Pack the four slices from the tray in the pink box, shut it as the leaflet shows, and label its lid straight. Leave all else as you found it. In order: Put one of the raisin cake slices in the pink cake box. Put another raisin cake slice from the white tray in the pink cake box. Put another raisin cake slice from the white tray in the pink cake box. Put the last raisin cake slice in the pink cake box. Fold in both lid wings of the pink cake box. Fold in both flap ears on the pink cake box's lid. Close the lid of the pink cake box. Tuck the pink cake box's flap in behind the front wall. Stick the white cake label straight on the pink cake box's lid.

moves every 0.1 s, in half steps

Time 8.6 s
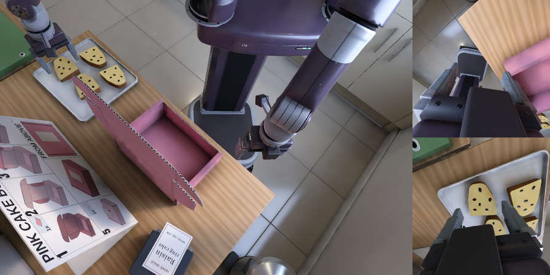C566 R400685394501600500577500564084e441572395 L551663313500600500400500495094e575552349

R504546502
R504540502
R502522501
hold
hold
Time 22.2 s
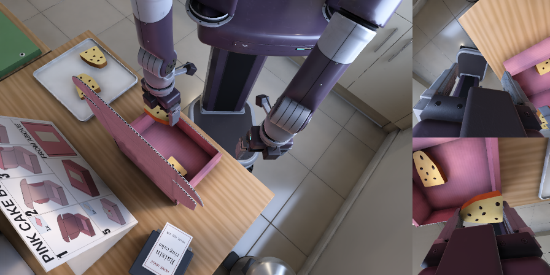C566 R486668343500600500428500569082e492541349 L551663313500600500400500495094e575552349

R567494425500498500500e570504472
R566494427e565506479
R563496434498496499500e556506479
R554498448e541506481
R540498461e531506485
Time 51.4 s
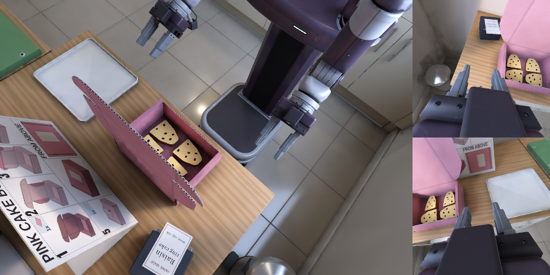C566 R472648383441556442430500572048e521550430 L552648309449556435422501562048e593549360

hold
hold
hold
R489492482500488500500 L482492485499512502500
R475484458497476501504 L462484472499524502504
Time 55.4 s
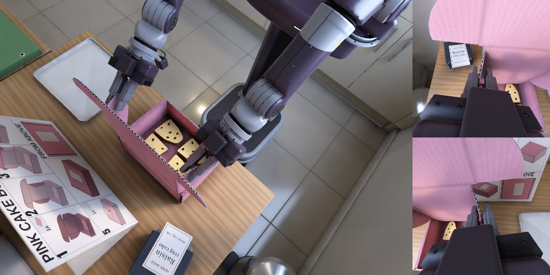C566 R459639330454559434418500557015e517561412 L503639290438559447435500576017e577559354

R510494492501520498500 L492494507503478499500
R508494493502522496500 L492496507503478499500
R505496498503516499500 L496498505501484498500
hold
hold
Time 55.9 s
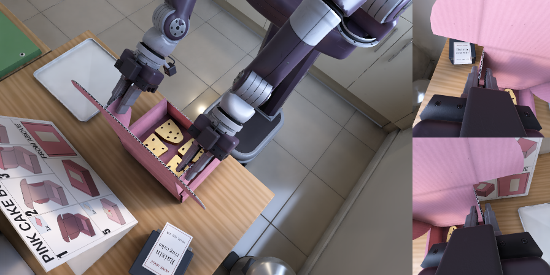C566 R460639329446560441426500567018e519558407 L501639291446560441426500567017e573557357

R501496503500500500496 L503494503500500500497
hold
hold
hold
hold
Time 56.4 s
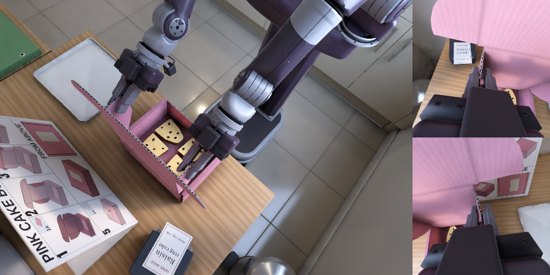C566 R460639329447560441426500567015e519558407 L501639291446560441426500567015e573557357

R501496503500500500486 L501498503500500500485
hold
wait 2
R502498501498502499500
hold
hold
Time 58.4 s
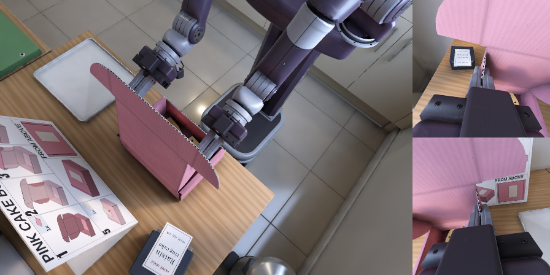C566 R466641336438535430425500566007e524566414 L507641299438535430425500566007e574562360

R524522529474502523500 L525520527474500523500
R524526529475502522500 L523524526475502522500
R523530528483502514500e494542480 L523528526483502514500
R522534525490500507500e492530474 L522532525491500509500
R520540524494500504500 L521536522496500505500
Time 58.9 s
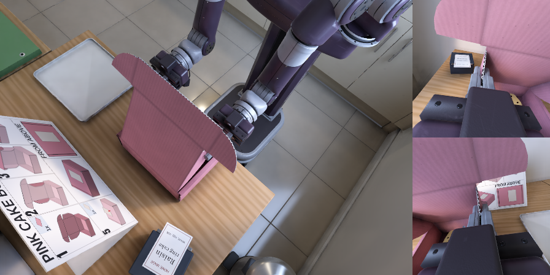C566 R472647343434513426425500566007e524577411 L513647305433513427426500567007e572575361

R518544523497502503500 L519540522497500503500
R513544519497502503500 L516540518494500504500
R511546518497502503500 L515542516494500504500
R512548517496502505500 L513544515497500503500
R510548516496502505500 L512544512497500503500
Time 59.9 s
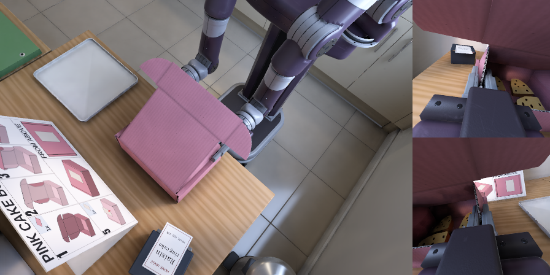C566 R478668350433499426426500567021e525602408 L519668311432499426426500568022e570601361

R501508503 L502504501
hold
R504498506500500500503e500496500 L506496507500500500503e516502509
R516498518e507498503 L516498518
R529498533500500500508 L530496531500500500507
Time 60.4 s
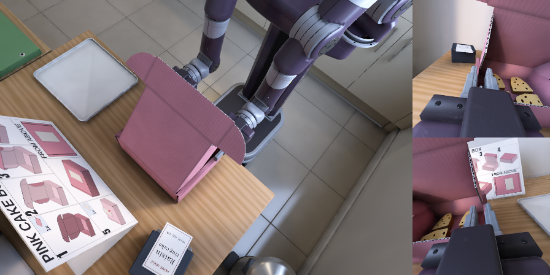C566 R480669352432500426426500568026e525602407 L521668314432500426426500568026e572601363

R541494549503500497500 L547494546503502497500
R546488563507500494507 L560488551507502494507
R537472569513498491500 L567474541512504488500
R521460569520494485506 L569462527517504481506
R512456565522494479500 L567458517522506479500
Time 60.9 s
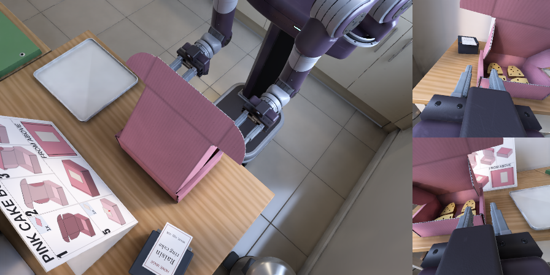C566 R489663369436516425424500565040e528588412 L538662324431517430429501570039e578587365

R508458561522494479504 L563460511522506479504
R506462551521494483500 L554464507519506482500
R504470539517496488500 L540472505513504486500
R501482522510500493500 L521482503508502493500
R499494508503500497500
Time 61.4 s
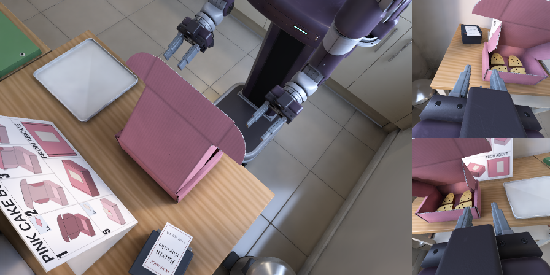C566 R491655379441534427422500563044e525567421 L549655326431534436432500573043e588567362

Re467504452 L501498498e466502465
hold
Re473506457 Le485504489
R502498501
hold
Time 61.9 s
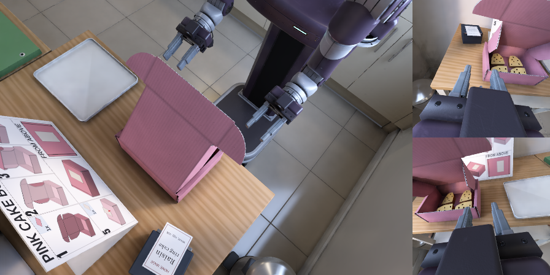C566 R490656379441535427422500562044e521567415 L548656325431534436432500573043e584568358

hold
hold
hold
R500500500
L500500500
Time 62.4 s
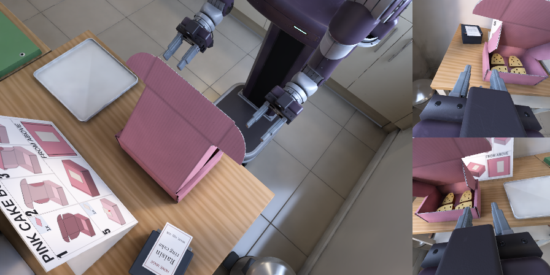C566 R490656379441534427422500562044e521568415 L548656325431534436432500573043e584568358

hold
hold
hold
R493482497509494504500 L496482494496506489500
R482466492518486508500 L491464485492514479500
R476454489524482511500 L489452480492518474500
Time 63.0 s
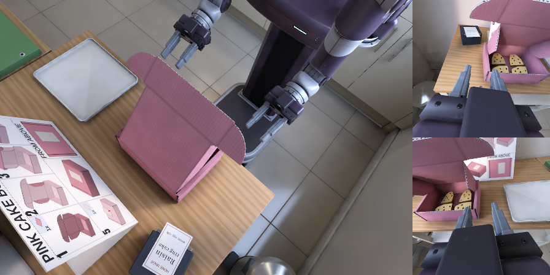C566 R488652378444537426419493558044e519562418 L547652323431538438435507576043e586562357

R476450489527480512500 L490450478491518472500
R474448488529480513500 L489450475490520469500
R474448488530480511500 L489450475490520469500
R474448488530480511500 L492448474491520472500
R474450488529480513500 L492448474491520472500
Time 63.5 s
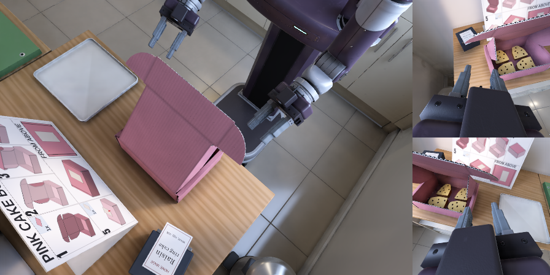C566 R482639374452551429412470537044e521543428 L544639317433551447455529584043e594543361

R474450490527480512500 L490450474490520469500
R473450488528480511500 L487452475490520469500
R469460481528482511500 L483460470491518472500
R466474474524484511500 L476474465492516474500
R466502465515490507500 L468504464494510484500
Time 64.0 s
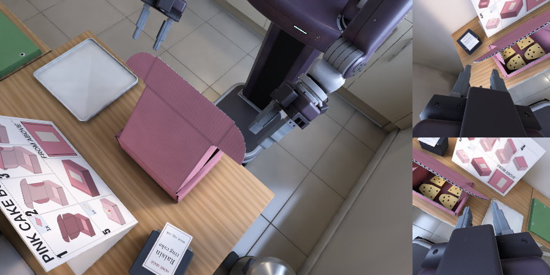C566 R473628370458564435412454512044e524533432 L540628309439564453481546587043e598533365

R470528460507496503500 L463528466
R475538462 L465536471
R481532469 L472532479
R491518485 L487518490
hold
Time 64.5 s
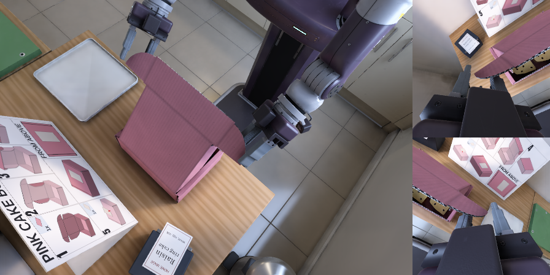C566 R466636361458565437412453509044e517540424 L531636301440565453484547587043e590540358

L503498503
L501498503500500500500
hold
hold
R509506500496508494490 L501506512505490502490
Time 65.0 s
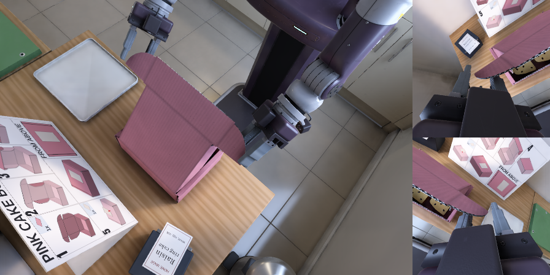C566 R467636361458565437412453509044e517540424 L532636301440565453484547587043e590540357

R519512502494518489500 L502512521511480505500
R525514503496524485500 L499514526515474507500
R528516502496528480491 L498516528516472507500
R527516499496528480500 L497516527519472506500
R525514498496528480495 L495514526520474505500
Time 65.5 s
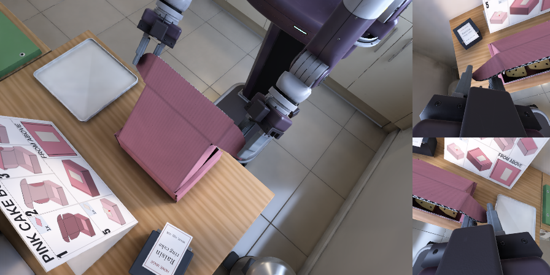C566 R472640361455568442411465528026e521541421 L531640307447568449463536586037e587541361

R523510497498528479500 L494510524520474505487
R522508495499526478500 L493508521523472504500
R520508494499526478500 L491506520523472504500
R519506493499526478497 L491506520523474504496
R519504491497524477500 L490504517523476504500
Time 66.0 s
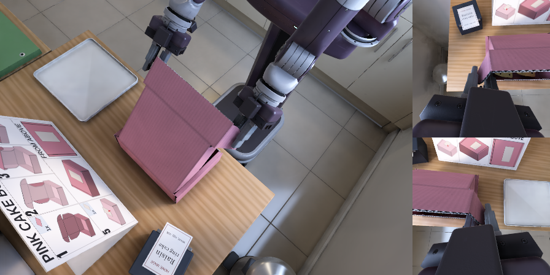C566 R478643359456577454417485553018e524540417 L529643313458577452439515578017e583540363

R518502490497524477500 L488502517522476505500
R515502491497522479500 L489502515519478506500
R512500492497518483500 L491500509517482506500
R508498497498510490500 L495498506
L499498502504498502500
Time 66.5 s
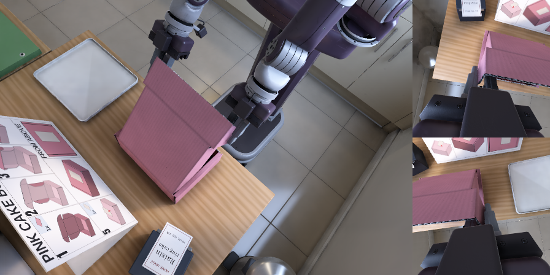C566 R481644357462583459426500567018e523538414 L526644315463583458426500567017e579538363

hold
hold
hold
R502498501500500500483 L501498503500500500483
hold
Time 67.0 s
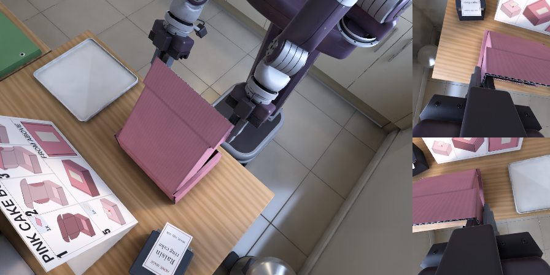C566 R481644357462583459426500567013e523538414 L526644316462583459426500567007e580538363

hold
hold
hold
hold
R506510507493500506500 L506510505491498505500
R510522511485500513500 L511524509486498511500
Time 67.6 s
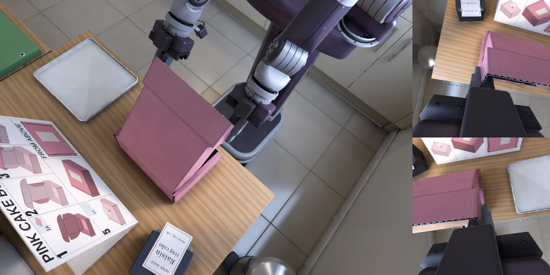C566 R481645357460582458426499568007e524539415 L527644316461582457426500567006e581540364

R515532516481500518500 L515534516481500518500
R517538516478498519500 L517540516478500521500
R515542516476498520500 L515542516477500522500
R514542513475500522500 L511544514477500522500
R512544512475500522500 L510544511477500522500
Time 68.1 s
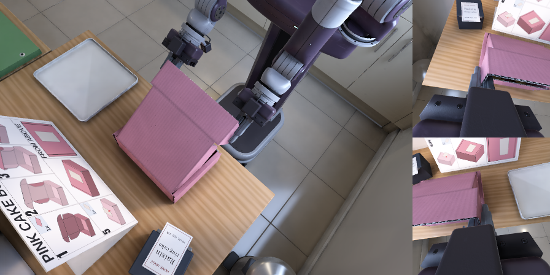C566 R485655361447563444427499568007e527553414 L530655319447563443426499568006e581554366

R511544509475498522500 L508544510477500522500
R509546509477498522500 L507546508477498522500
R507546508477498522500 L506546507477498522500
R506546505477498522500 L505544504475500522500
R505544504475498522500 L503544503475500522500
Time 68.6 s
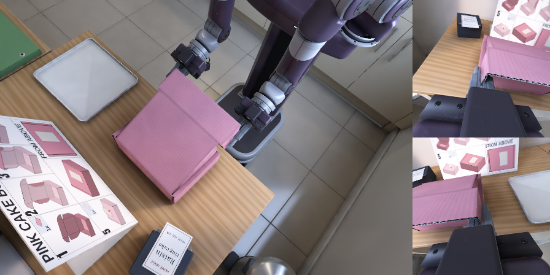C566 R486667363436538433427498568007e526577408 L532668321437537432427498568006e575578364

R505546502477498522500 L502546501477500522500
R503546503477498522500 L502546501478500521500
R503538503480498520500 L502536501481498518500
R504528502484500515500 L502526501485498513500
R504514502 L500514500492500507500
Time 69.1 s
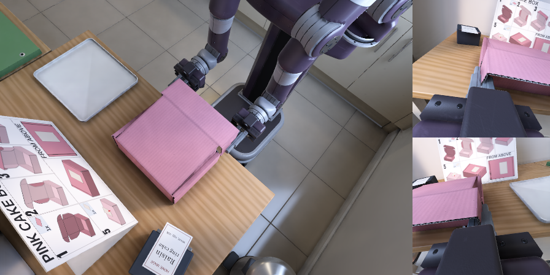C566 R486678363432513428427498568007e527602406 L532679321433513427427498568006e573603365

R504504502497498503500
hold
hold
R502498501496500498500 L498496504505500504500
R504498500495500498500 L496496505508500510500
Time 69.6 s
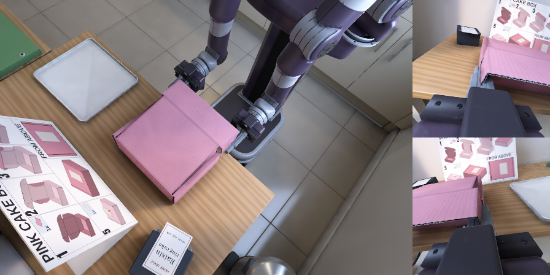C566 R486678363432512428427498568007e527603406 L532680321432511427427497568006e573605365

R504498500496498498500 L498498505507500508500
hold
hold
L500498500498500499500
R502498501
R500502500492500507500 L499502497491498505500
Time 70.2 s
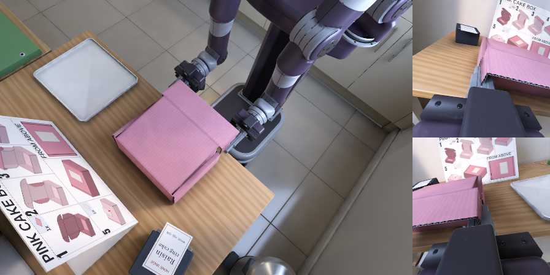C566 R487678363432511427427501568007e527603406 L531680322431511428427492568006e573605365

R499506497488500512500 L497506497487498509500
R497510497487498514500 L495510496488500512500
R497510497487498514500 L495510496488500512500
R499512497485500513500 L497512497486500511500
R499514497485498513500 L496514498488500512500
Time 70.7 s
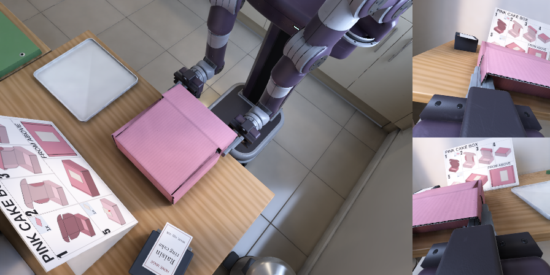C566 R486681361432496427427500568007e527615407 L530683320431496428428493569006e574617365

R500510500491498509500 L498510499491498509500
hold
L502498501500500500500
hold
hold
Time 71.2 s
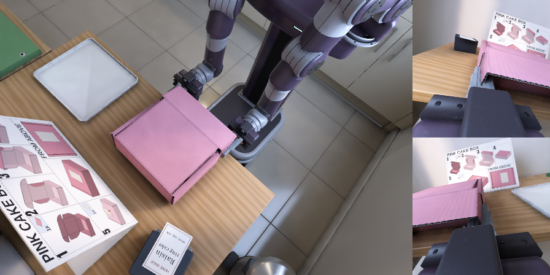C566 R485683361432491427427500568007e527619408 L530684320431491428428492569006e575622365

R499504497497500503500 L496502498
R495510496 L494508495497498503500
R494514493497498503500 L494512493
R494516495497498503514 L494510493497500501500
R497508497 L495506496
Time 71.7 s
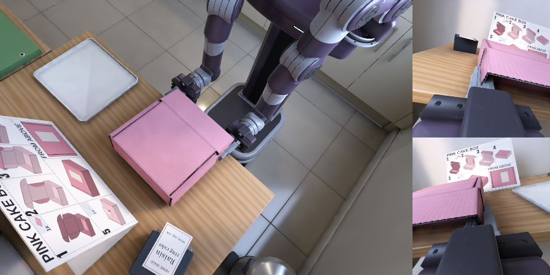C566 R484686360432489427427501568015e527624409 L528687318432488428428493569006e575626365

hold
L503498503
R505498504500500500500
R521496522504502495500
R541494545511502490500
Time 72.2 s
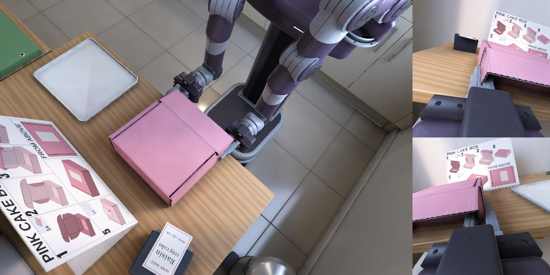C566 R487686363432492427427501568021e528623409 L528687318432489428428493569006e575626365

R555492562517500486500
R555488569521496483506
R526472558523484484500
R495458540522470486509
R483454523520462485500
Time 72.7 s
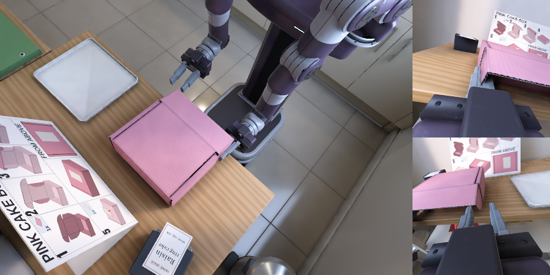C566 R494679377444517419418499557036e523605413 L528687318432489428428493569006e575626365

R487454509521460488515
R495454496522458490500
R502456486523456493514
R505458480524456496500
R504460476524458496514
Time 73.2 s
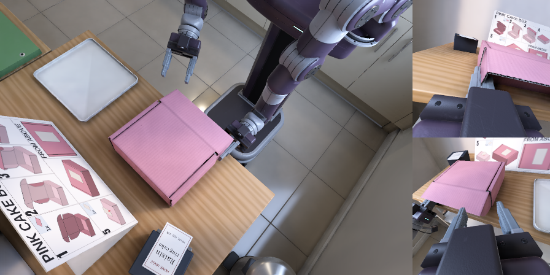C566 R493668374479539410402497522077e506579426 L528687318432489428428493569006e575626365

R507464470523458497500
R508470462524456500505
R509478456524456504500
R511484448523456508504
R512490440519456511500e493474453 Le498502499
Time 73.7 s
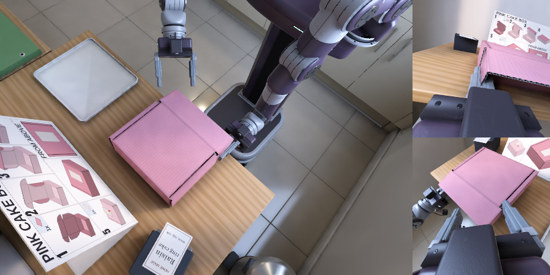C566 R495663363509556417401494486088e505564423 L528687318432489428428493569006e575626365

R515496434518458515505
R516502430517458516500
R515506432515460516500
R512514444511468514500
R510526458508476510500
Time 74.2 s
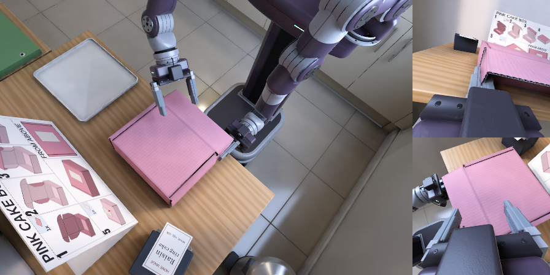C566 R498665345529570435416486448093e505564409 L528687318432489428428493569006e575626365

R505536478
R502540495
R501532503499500502500 L500500500496500505500
R501520503 L500502500495500506500
R501514503 L500502500496500505500
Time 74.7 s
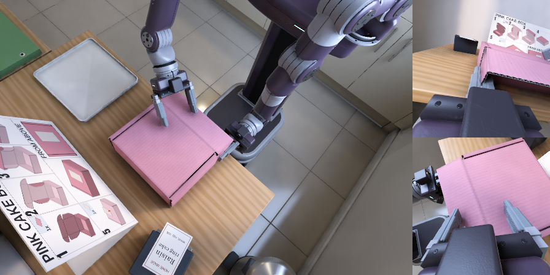C566 R499673343530571437418485444093e504572405 L528687318432486428428493569006e575628365

R502514501
R502514501
hold
hold
L502498501501500498514
hold
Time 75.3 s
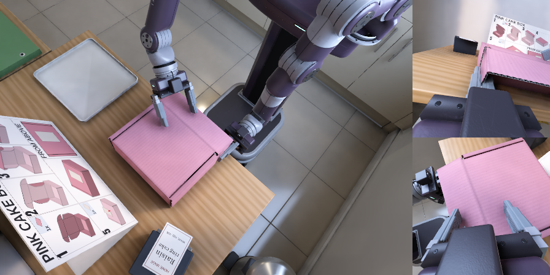C566 R499674342531571437418486444093e503573405 L528688318432485428428493569008e576629365

hold
hold
L510498511502500496500
L526498529508500488500
L541496545511500481500
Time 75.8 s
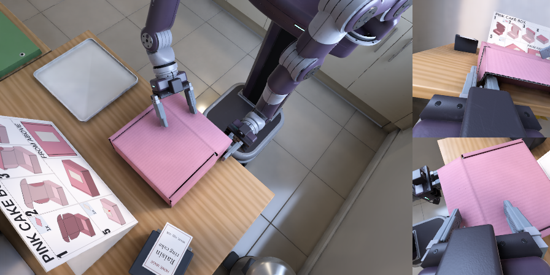C566 R498674342530571436418484445092e503573405 L530687321432490428428494569020e575626366

L551494556512500474500
L541476556509504480488
L515444544505510489500
L495430531501512498481
L488434521497512501500
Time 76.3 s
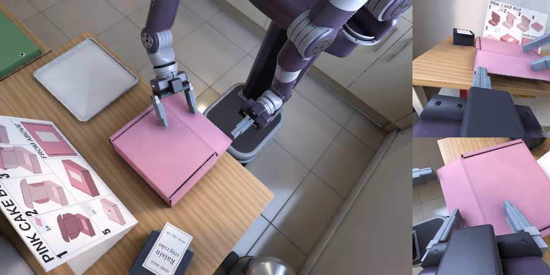C566 R498674342530571436418484445092e503573405 L538678334427505432431500573000e574607370

L487452514497510503500
Re503506499 L493476506e474488486
hold
hold
hold
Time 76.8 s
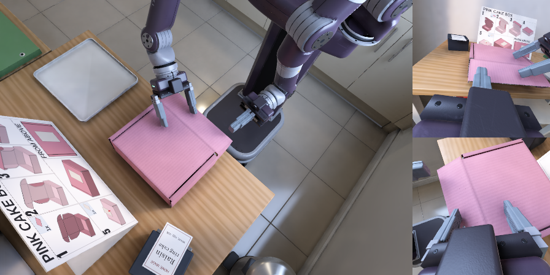C566 R498674342530571436418484445093e504573405 L536672335424504435435500576000e571603368

L473500512501502498500
R505512504 L444502523503504497500
L424504532504504495500
L422506533504504495500
L440518521502504496500
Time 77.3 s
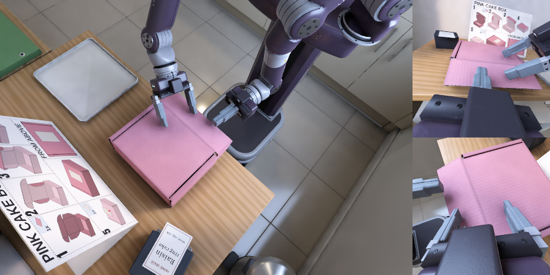C566 R498674342530571436418484445093e504573405 L524673340423506437437500577000e564601377

L464532506
L478540495499502502500
L482544492496500505500
L474540495495500506500
L464534506494502508500
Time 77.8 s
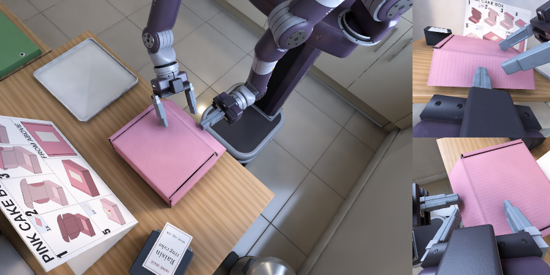C566 R498674342529571435418483445094e504573405 L514681341422502437437500578000e563613378

R505510504504500495500 L456526515495502506500
L453518521496502505500
L449512521498502504500
L449510516
L452508509499502502500
